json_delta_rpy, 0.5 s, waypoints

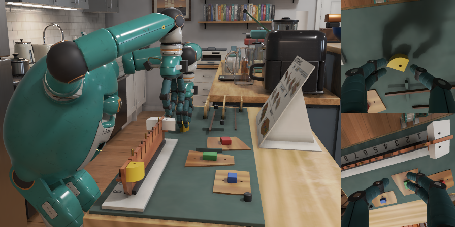R 432 -309 162, 1 0 -100, 21 98 1, 36, tips 0 -27 145, 12 26 147, -12 26 146. L 431 3 46, 0 0 -100, 15 99 0, 50, tips 0 34 146, 12 -33 147, -12 -32 146. Base. Camera 597 -1305 384, -16 96 -23, 99 17 0

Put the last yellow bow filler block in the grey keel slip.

{"right": {"position": {"x": -4.8, "y": 119.8, "z": -17.2}, "rotation": {"roll": 0.4, "pitch": 0.6, "yaw": -39.9}, "grip": 0.34, "thumb": {"thumb_x": 0.0, "thumb_y": -2.7, "thumb_z": 0.0}, "index": {"index_x": 0.0, "index_y": 3.3, "index_z": 0.0}, "middle": {"middle_x": 0.0, "middle_y": 2.7, "middle_z": 0.0}}, "left": {"position": {"x": -5.7, "y": 49.0, "z": 34.0}, "rotation": {"roll": 0.0, "pitch": -0.1, "yaw": -37.0}, "grip": 0.51, "thumb": {"thumb_x": 0.0, "thumb_y": 8.2, "thumb_z": 0.0}, "index": {"index_x": 0.0, "index_y": -8.0, "index_z": 0.0}, "middle": {"middle_x": 0.0, "middle_y": -9.1, "middle_z": 0.0}}, "base": {"forward": 0.0, "left": 0.2, "turn_left": 0.0}}
